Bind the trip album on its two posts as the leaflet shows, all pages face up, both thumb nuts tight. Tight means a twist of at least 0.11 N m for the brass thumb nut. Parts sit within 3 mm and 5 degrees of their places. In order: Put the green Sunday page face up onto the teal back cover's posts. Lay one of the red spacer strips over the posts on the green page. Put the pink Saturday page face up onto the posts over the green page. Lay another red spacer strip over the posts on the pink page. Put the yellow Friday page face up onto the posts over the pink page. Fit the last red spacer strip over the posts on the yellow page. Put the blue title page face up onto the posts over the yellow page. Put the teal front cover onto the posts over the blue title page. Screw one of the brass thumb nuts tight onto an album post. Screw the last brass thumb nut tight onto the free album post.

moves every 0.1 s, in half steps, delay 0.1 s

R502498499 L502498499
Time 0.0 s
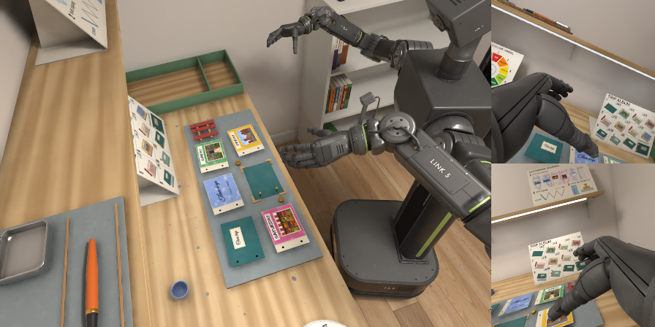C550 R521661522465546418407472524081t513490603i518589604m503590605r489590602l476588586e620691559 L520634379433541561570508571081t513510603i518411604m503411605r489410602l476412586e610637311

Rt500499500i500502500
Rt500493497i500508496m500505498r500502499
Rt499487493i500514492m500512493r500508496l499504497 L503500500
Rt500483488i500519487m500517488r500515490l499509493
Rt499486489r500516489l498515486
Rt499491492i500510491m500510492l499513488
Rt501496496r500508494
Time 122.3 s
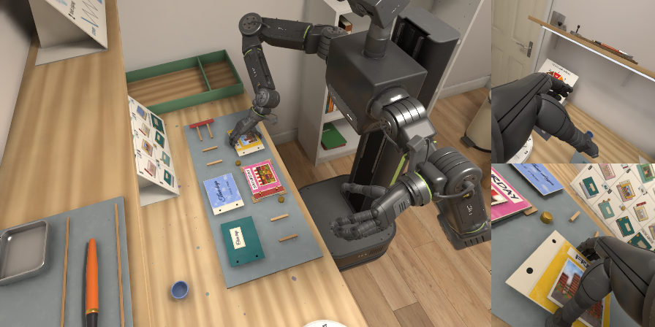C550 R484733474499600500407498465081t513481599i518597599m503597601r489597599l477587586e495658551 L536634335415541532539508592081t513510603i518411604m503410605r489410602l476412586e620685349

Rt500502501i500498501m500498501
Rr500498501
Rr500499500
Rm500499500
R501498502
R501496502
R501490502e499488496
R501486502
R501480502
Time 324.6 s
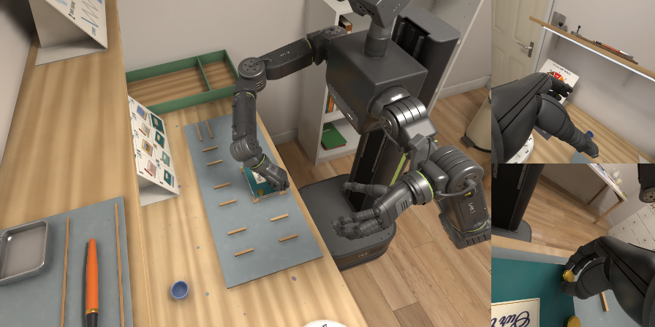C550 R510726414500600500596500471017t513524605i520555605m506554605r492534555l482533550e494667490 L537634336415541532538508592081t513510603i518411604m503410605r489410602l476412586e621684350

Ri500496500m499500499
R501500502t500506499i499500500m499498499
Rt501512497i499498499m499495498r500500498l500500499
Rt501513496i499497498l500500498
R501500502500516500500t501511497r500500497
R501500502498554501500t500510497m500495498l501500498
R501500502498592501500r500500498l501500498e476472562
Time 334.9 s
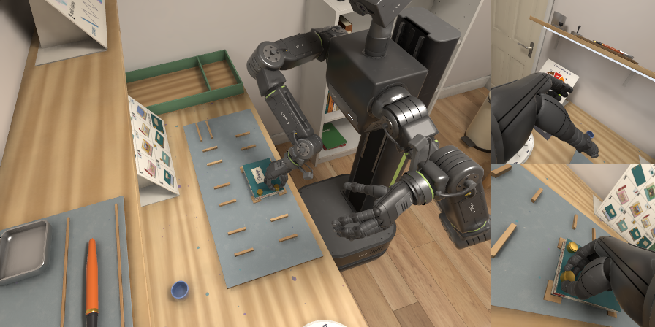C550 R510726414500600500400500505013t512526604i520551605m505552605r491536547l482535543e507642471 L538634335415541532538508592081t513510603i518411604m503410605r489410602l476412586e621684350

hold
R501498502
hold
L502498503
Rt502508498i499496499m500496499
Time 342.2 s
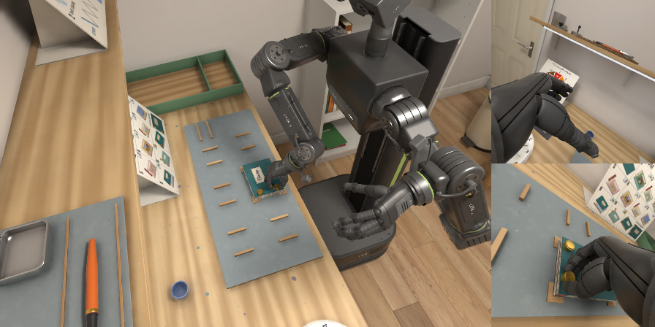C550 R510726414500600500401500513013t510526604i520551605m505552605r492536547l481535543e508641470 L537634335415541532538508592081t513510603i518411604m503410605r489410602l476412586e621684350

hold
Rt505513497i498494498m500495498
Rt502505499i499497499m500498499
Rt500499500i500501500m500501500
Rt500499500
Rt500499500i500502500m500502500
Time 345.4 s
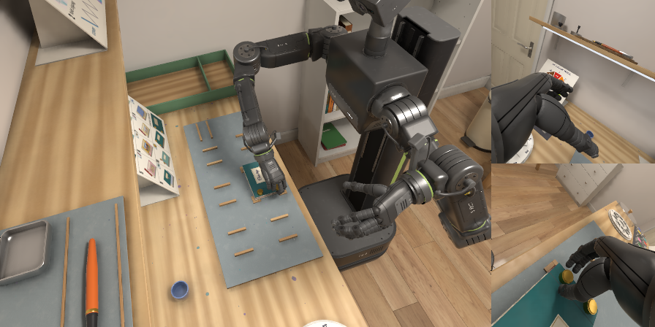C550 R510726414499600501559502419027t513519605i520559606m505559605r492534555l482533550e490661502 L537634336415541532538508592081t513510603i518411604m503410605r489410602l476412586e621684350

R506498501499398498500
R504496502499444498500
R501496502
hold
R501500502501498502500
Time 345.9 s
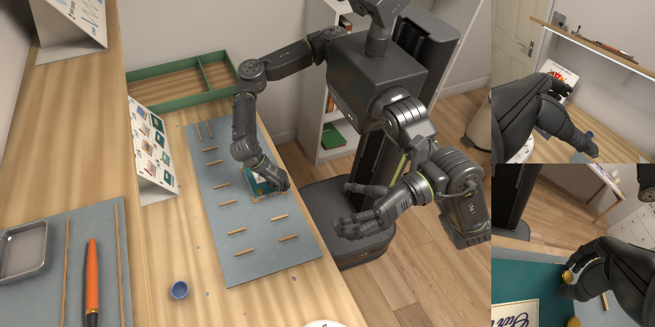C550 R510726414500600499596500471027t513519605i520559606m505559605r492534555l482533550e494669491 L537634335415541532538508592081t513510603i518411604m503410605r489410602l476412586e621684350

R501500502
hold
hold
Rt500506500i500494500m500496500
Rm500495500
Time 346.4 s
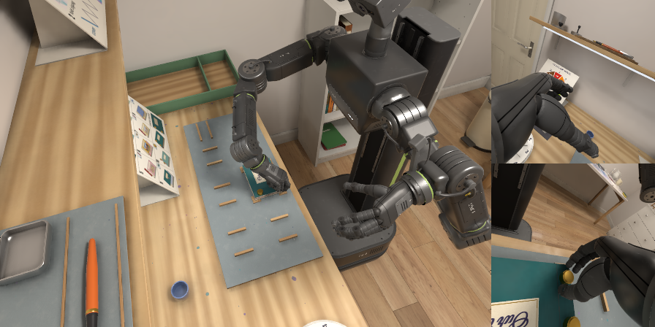C550 R510726414500600500596500471027t513519605i520559606m505559605r492534555l482533550e494668490 L537634336415541532538508592081t513510603i518411604m503410605r489410602l476412586e621684350

Rt500506500i500493500m500495500
Rt500506500i500493500m500495500
Rt500501500i500493500m500495500
Ri499498499m500495500
Rt500507498i499495498m500499499
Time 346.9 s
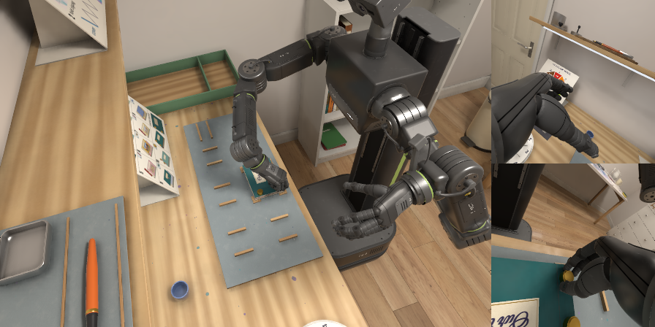C550 R510726414500600500596500471015t513524606i521551607m505552606r492534555l482533550e494668490 L537634336415541532538508592081t513510603i518411604m503410605r489410602l476412586e621684350

Rt501517495i498493497m500496497r500500499l500500499
Rt502524492i498489496m500493496r500500497l501500498
Rt502525491i498487496m500491496
Rl501500498
Rt502523491i497487495r500500498l500500498
Rr500500498l500500498
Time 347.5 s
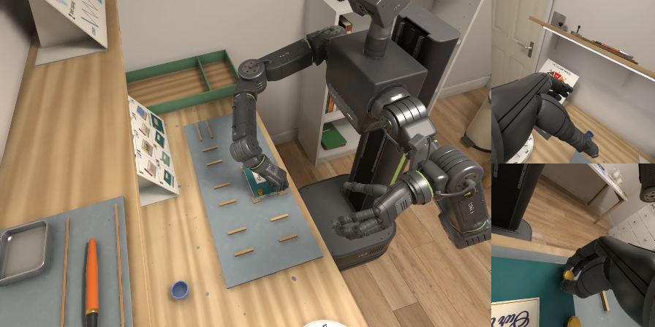C550 R510726414500600500596500471013t513526605i521551606m506552605r492534553l483533548e494668491 L537634336415541532538508592081t513510603i518411604m503410605r489410602l476412586e621684350

hold
Rt501523491m499491496r500500498l500500498
hold
R501498502500504500500
R501498502500536500500r500501498l500501498
R501500502498578501500e478478561
R501500502498610501500
R500498503498624501500e478424561
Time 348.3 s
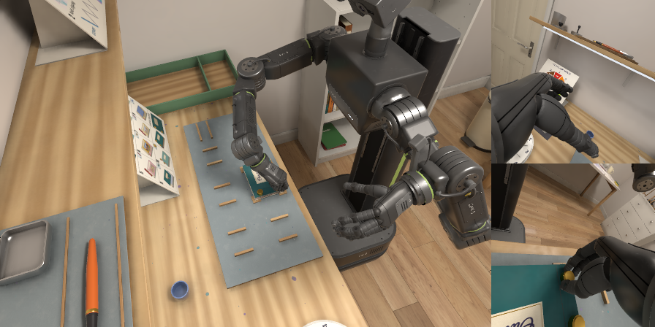C550 R510726414499600501589501454012t512526605i520550606m505552605r492535548l482534544e493667495 L537634335415541532538508592081t513510603i518411604m503410605r489410602l476412586e621684350

R501498502496594498500i498489496m499489495r499501499l500501499
R501496502496554498500t508521492
hold
Rt511521492
hold
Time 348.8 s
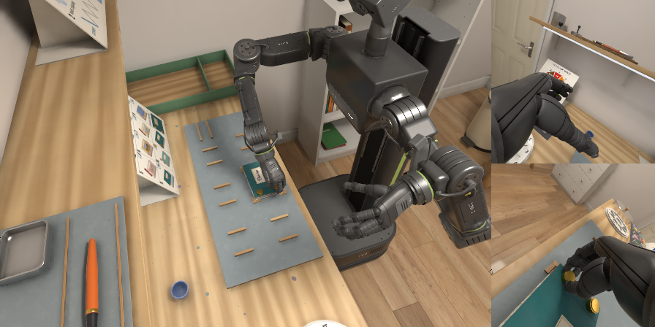C550 R511726415500600500548500412010t507528604i521548605m504552605r491536547l482535542e490656503 L537634336415541532538508592081t513510603i518411604m503410605r489410602l476412586e621684350

hold
Rt507513496i498494498m500493497
Rt501502500i500499500m500499500
Rt499499500i500501500m500501500
Rt500499500i500501500m500502500
Rt500499500i500502500m500502500
Rt500498500i500502500m500503500
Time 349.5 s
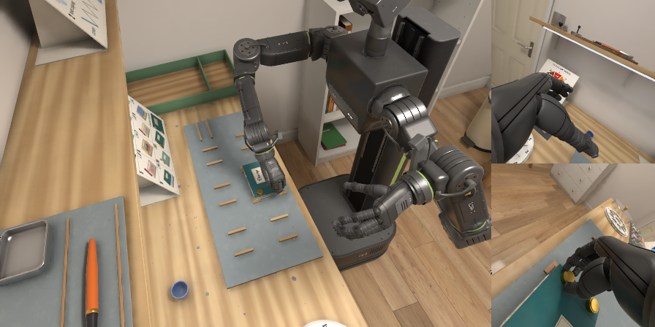C550 R510726414500600500547500412014t507525604i522550606m504554605r491536547l482535542e490656503 L537634336415541532538508592081t513510603i518411604m503410605r489410602l476412586e621684350

Rt502493499i500509499m500507500r500500501l500499502
R501500502t504494500i499510499m501505500r500499503
Rt504496500i498507500m501502500r500497504l501498505
Ri498502500m501500500r500499505l500500503
R502496503t502500500l500500502
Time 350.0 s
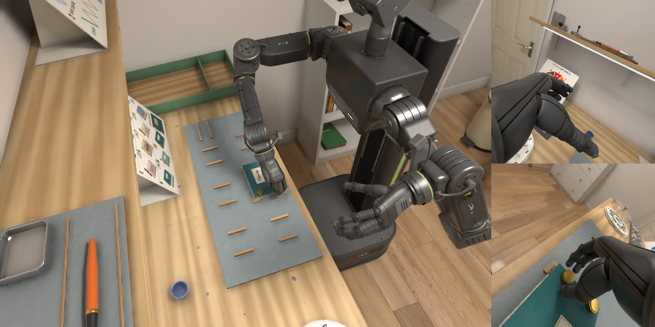C550 R510726414499600500547500412028t511519604i521560605m505559605r491534550l482533546e490656503 L537634336415541532538508592081t513510603i518411604m503410605r489410602l476412586e621684350

R502488503r500500503l500500501
R501480502r500500502l500500501
R501474502r500500502l500500501
R501476502l500500501
R501484504r500500501l501500501
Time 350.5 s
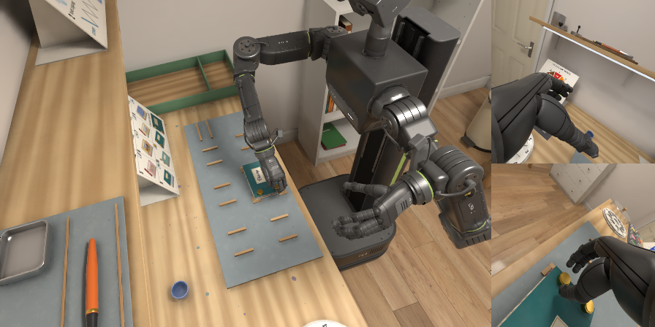C550 R510723414499600500547500412028t512519604i520560605m505559605r491534554l481534548e490655503 L537634336415541532538508592081t513510603i518411604m503410605r489410602l476412586e621684350

Rl501500501
hold
R501498502l500500501
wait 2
R490498497500492500500
R477498492500484500500
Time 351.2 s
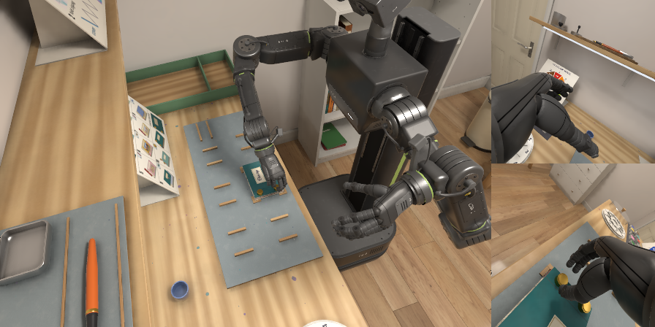C550 R510722414499600500547500412028t512519604i520560605m505559605r491534555l482533550e490654504 L537634336415541532538508592081t513510603i518411604m503410605r489410602l476412586e621684350

R462496488500474500500
R454498484500468500500
R449498480500464500500
R449498480500464500500
R453496483500468500500
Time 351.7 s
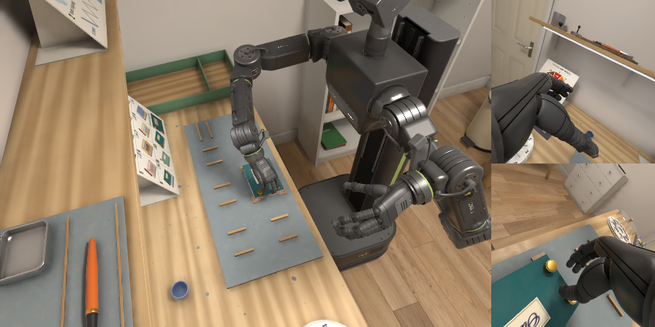C550 R502721411500600500563501422028t512519604i520560605m505559605r491534555l482533550e491662500 L537634336415541532538508592081t513510603i518411604m503410605r489410602l476412586e621684350

R462496488500474500500
R477496492498482501500
R489498498
hold
R500498503500500500500
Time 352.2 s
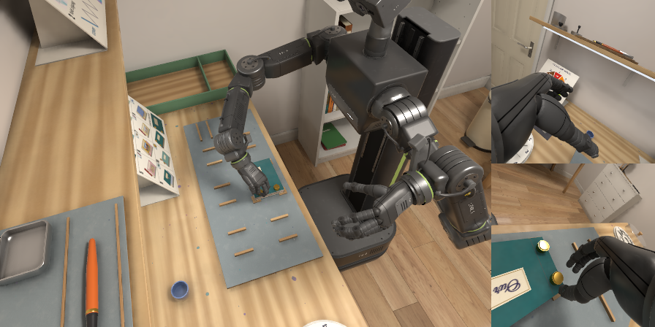C550 R495721408500600500576500435028t512519604i520560605m505559605r491534555l482533550e493666492 L537634336415541532538508592081t513510603i518411604m503410605r489410602l476412586e621684350

hold
hold
R508508507e500500503
R512516513e497502510
R512522513e498506507
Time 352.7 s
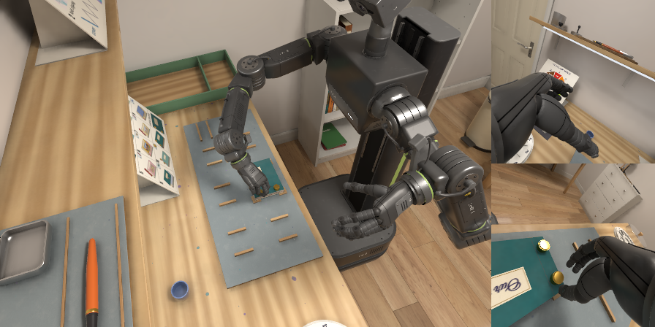C550 R495722408500600500576500435028t512519604i520560605m505559605r491534555l482533550e493666492 L537634335415541532538508592081t513510603i518411604m503410605r489410602l476412586e621684350

R507520510
R502516503
R501512502
hold
hold
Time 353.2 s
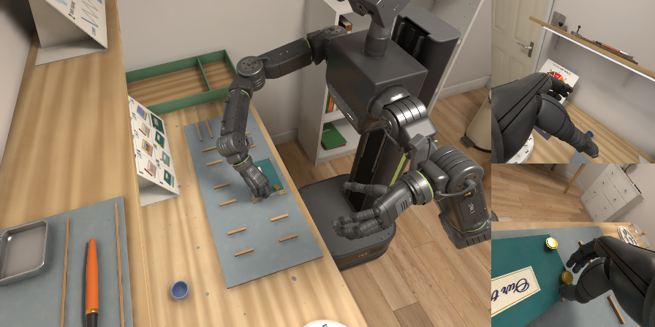C550 R496726410500600500576500435028t512519604i520560605m505559605r491534555l482533550e493667494 L537634336415541532538508592081t513510603i518411604m503410605r489410602l476412586e621684350

hold
Rt500502500i500498500m500497500
Rt500504500i500496500m500495500
Rt500504500m500495500
Rt500504500i500496500m500495500
Rt500504500i500496500m500495500
Ri500496500m500495500
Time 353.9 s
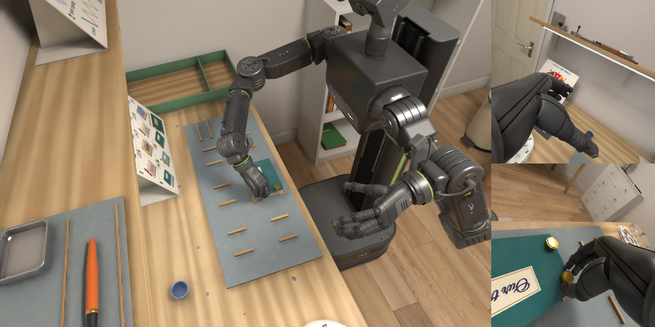C550 R496726410500600500576500435019t513523604i520556605m505554605r491534555l482533550e493668493 L537634336415541532538508592081t513510603i518411604m503410605r489410602l476412586e621684350

Rt500499500i500496500m500499500
Rt500498500i500496500m500500499
Ri500496500
Rt500504499i500499500m500497499
Rt501512497i499496498m500494498r500500499l501500499
Rt501514497m500493498r500500497l501500498
Rt501514496i499494498m500493497
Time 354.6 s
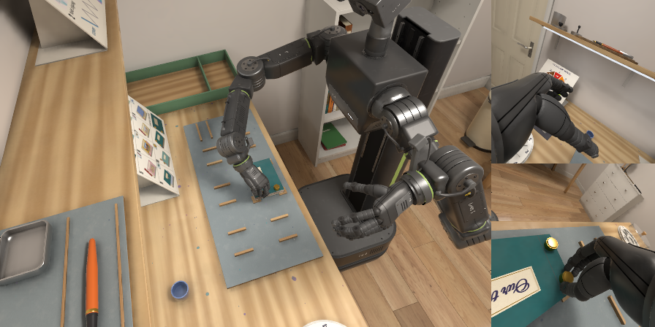C550 R496726410500600500576500435014t513524604i520550605m505551605r491534555l482533549e493668493 L537634336415541532538508592081t513510603i518411604m503410605r489410602l476412586e621684350

Rt501514496m500492497l500500498
Rr500500498l500500498
Rr500500498
Rr500500498l500500498
hold
Rr500500498l500501498
R501500502500524500500
R500500503501568502500e484468539
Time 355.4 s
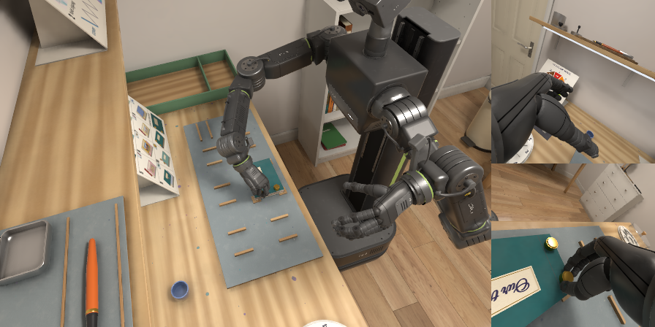C550 R496726410500600500576500435013t513525604i520550605m506551605r492534550l482534545e493668493 L537634336415541532538508592081t513510603i518411604m503410605r489410602l476412586e621684350

R501500504500582500500r500501498l500501499
R502498503497560500500t502514496i498494498m499492496
Rt504516495i498493497m499490495
Rt506514496i498495498r500501499
R500498503500502500500t508516495i498494498
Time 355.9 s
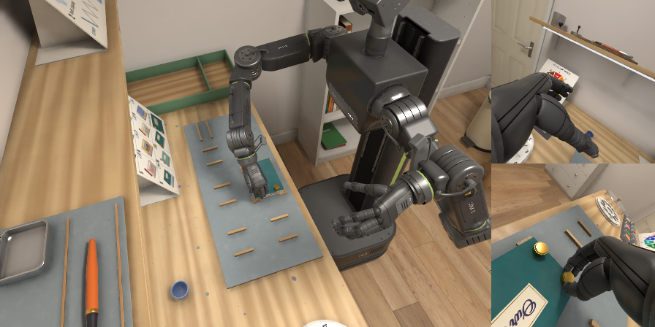C550 R496726410500600500544500410012t509525604i520549605m506551605r492534548l482535543e490662500 L537634336415541532538508592081t513510603i518411604m503410605r489410602l476412586e621684350

R500498503t508518494i498493497m499489495r500501499
Rt508519493i498492497r500501500
R501498502500506500500
R501500502500528500500t509519493m499488494
R501500502500550500500e500444497
R501498502498544501500
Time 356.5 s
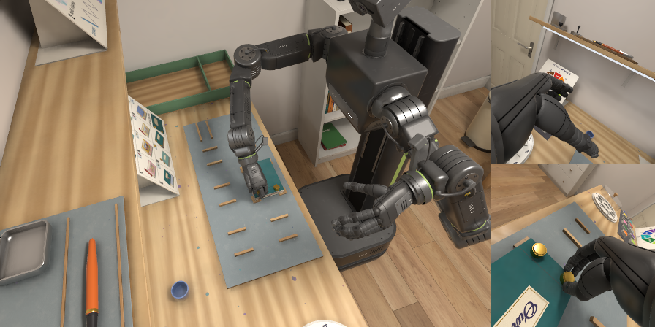C550 R496726410500600500536500407012t509526604i520550605m506551605r492536547l482535543e490660501 L537634336415541532538508592081t513510603i518411604m503410605r489410602l476412586e621684350

R502498503498526501500
Rt511519494i498491497
hold
hold
hold
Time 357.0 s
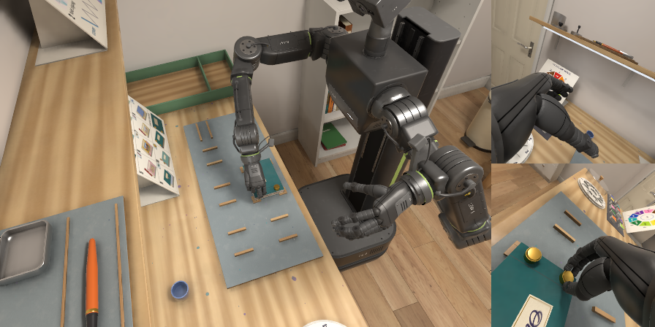C550 R496726410500600500521500402012t509526604i520550605m506550605r492536547l482535543e490653501 L537634336415541532538508592081t513510603i518411604m503410605r489410602l476412586e621684350

R502498503500524500500t512519493e502484493
R502498503500544500500e506466491
R502498503500542500500
Rt513519492m498488494
hold
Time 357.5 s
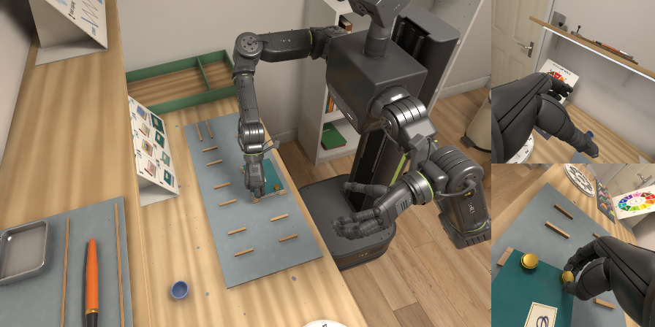C550 R496726410500600500502500400012t509526604i520550605m506551605r492536547l482535543e491649500 L537634336415541532538508592081t513510603i518411604m503410605r489410602l476412586e621684350

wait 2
Rt513518494i498489496m500489495
Rt507509498i499494498m500495498
Rt499500500i499500500m499500500
Rt499499500i499501500m500501500
Rt500499500i500502500m500502500
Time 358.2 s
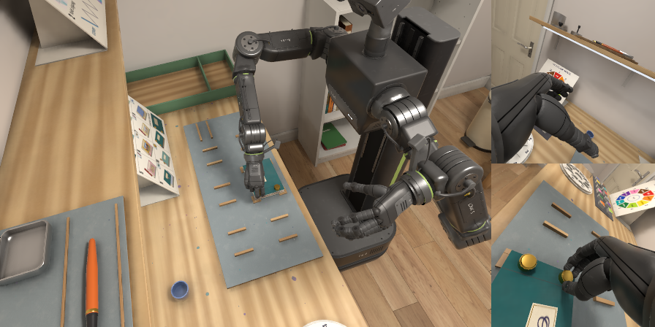C550 R496726410500600500500500400013t510526604i521551605m505550605r492536547l482535543e491648499 L537634336415541532538508592081t513510603i518411604m503410605r489410602l476412586e621684350

Rt502498500i500502500m500502500
Rt502497500i500503500m500503500
Rt502494500i500506500m500507500r500500501l500499502
Rt502495501i500505500m501506500r500498505l500499503
Rt502498501r500499504l501498504
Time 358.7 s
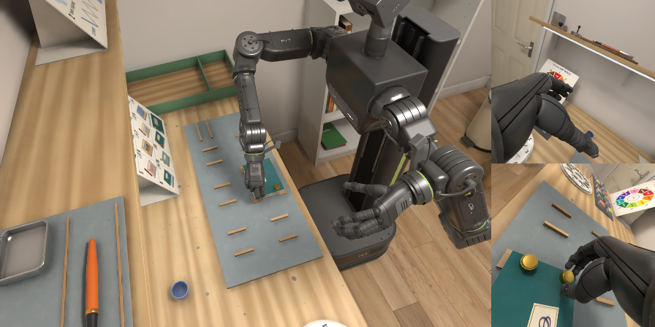C550 R496726410500600500500500400024t511520604i520557605m504557605r492536548l482535544e491648499 L537634336415541532538508592081t513510603i518411604m503410605r489410602l476412586e621684350

Rl500499502
R501494502r500500502l501498503
R501486502e498506507
R501478502r500500502e497504510
R502474503r500500502l500500501e495510514
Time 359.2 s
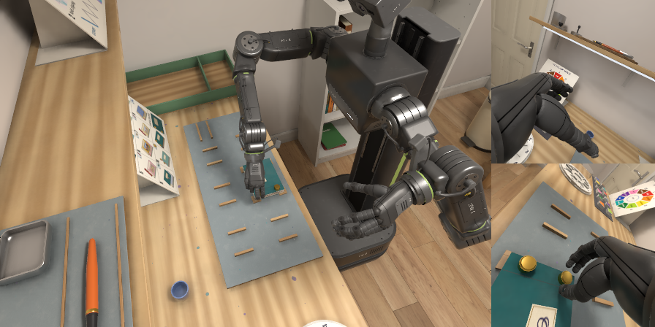C550 R496725410500600500500500400027t512520605i520559605m505559605r492534553l482532549e491648500 L537634336415541532538508592081t513510603i518411604m503410605r489410602l476412586e621684350

R502478503e497506510
R502486503
Rr500500501l500501501
hold
hold
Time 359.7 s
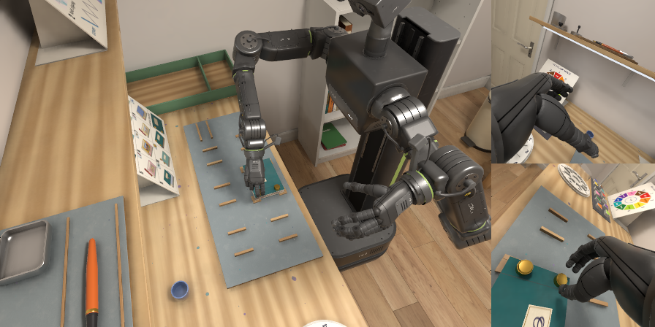C550 R496721410500600500500500400027t512520605i520559605m505559605r492534555l482533550e491649502 L537634336415541532538508592081t513510603i518411604m503410605r489410602l476412586e621684350

R511498505500490500500
R523498508500480500500
R534498510499470498500
R541498512499464498500
R545498511500462500500
R547498513500462500500
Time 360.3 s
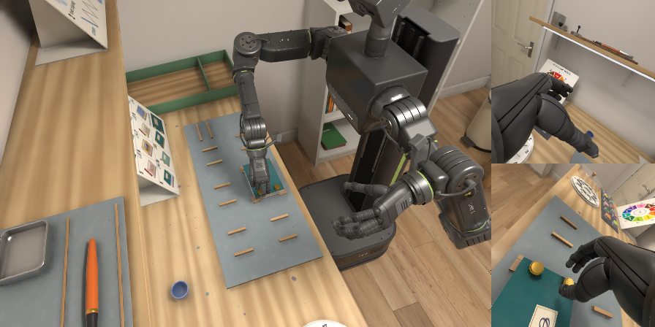C550 R501721411500600500515500401027t512520605i520559605m505559605r492534555l482533550e490651503 L537634336415541532538508592081t513510603i518411604m503410605r489410602l476412586e621684350

R541496512500466500500
R533498511499468498500
R520498507499458498500
R510500503500442500500e503548483
R504498502500428500500e507550472
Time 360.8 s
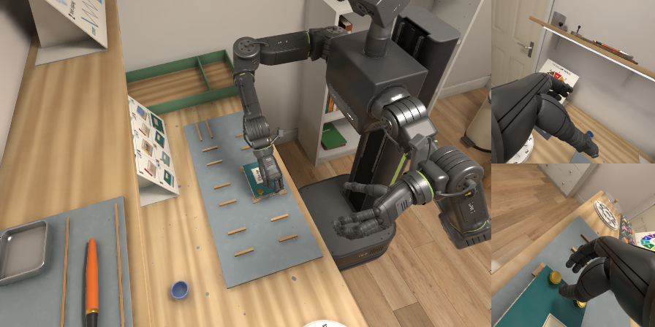C550 R509721413500600500541500409027t512520605i520559605m505559605r492534555l482533550e490657504 L537634336415541532538508592081t513510603i518411604m503410605r489410602l476412586e621684350

R503498500500426500500
R504498502499446498500
R502500503
hold
R500498503
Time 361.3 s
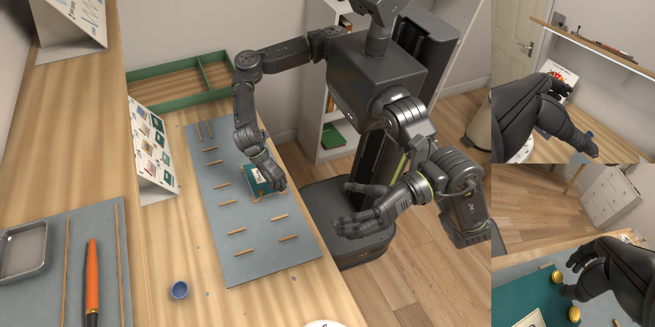C550 R509721413500600500575500434027t512520605i520559605m505559605r492534555l482533550e491665499 L537634335415541532538508592081t513510603i518411604m503410605r489410602l476412586e621684350

hold
hold
R506508508
R511516512
R509520513
R506520508
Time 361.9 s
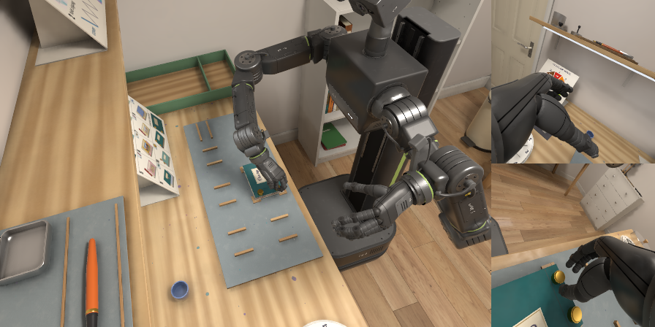C550 R510722413500600500576500435027t512520605i520559605m505559605r492534555l482533550e491666500 L537634336415541532538508592081t513510603i518411604m503410605r489410602l476412586e621684350

R502516503
R501514502
hold
hold
hold
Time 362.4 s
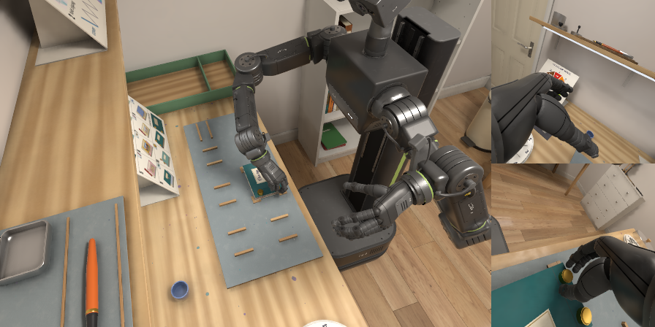C550 R510726414500600500576500435027t512520605i520559605m505559605r492534555l482533550e491668500 L537634336415541532538508592081t513510603i518411604m503410605r489410602l476412586e621684350

hold
Rt500506500i500494500m500495500
hold
Rt500506500i500494500
Rt500505500i500494500m500495500
Rt500500499i499499499m500495500
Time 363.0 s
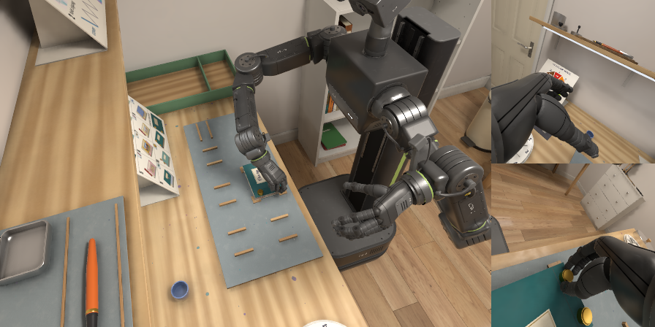C550 R510726414500600500576500435017t512524605i520554606m505555605r492534555l482533550e491668500 L537634336415541532538508592081t513510603i518411604m503410605r489410602l476412586e621684350

Ri499499499m500495500
Rt501507498i499495499m500499499
Rt502515496i499491498m500496498r500500498l500500498
Rt502518495i499490497m500495497l501500498
Rr500500498
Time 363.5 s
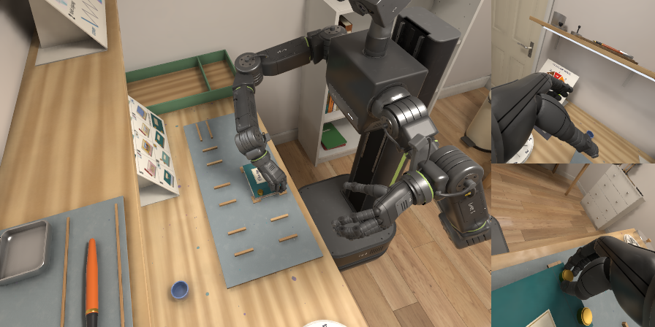C550 R510726414500600500576500435014t513526604i520553606m505552605r492534554l482533549e491668500 L537634336415541532538508592081t513510603i518411604m503410605r489410602l476412586e621684350

Rt501516495i498490497m499494497r500500498l501500498
Rr500500498
Rt501516495r500500498l500500498
Rt501517495i498489497r500500498l500500498
Rr500500498
Rt501517494i498489496r500500498l500500498
R501498502501504502500m500494498r500500498
R501500502501532502500e495480516
R501500502501564502500t501518493i497488496m500494497r499501498l500501499
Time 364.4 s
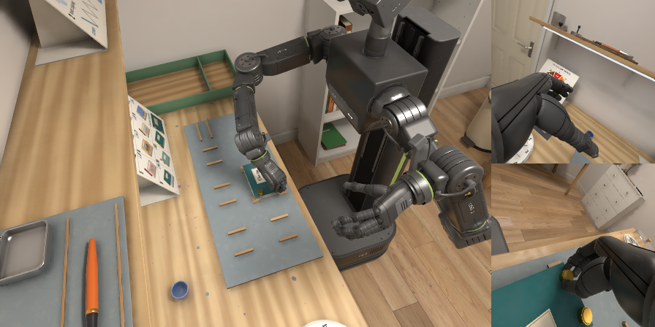C550 R510726414500600500575500434012t513527605i521552606m504551604r492534549l482533545e491668500 L537634336415541532538508592081t513510603i518411604m503410605r489410602l476412586e621684350

R501498502498588501500t502521492m500493497e489426525
R501498502497592500500i497487496l500501499
R501498502497566500500r500501499l500501499
Rt508520493
Rt509517494i498490496m500494497
